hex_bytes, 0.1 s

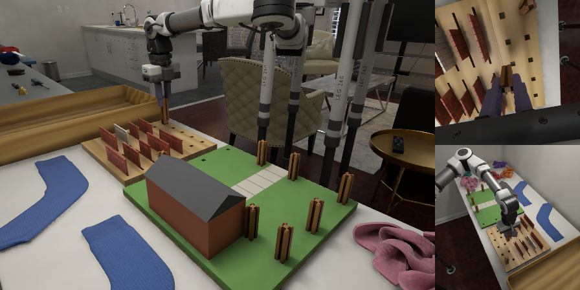R -174 266 876, -1 100 0, 73 0 68, 17. Base. Camera 406, 0 43 90, 100 0 0

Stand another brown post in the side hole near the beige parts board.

6D37D7807800800800FFC800800800
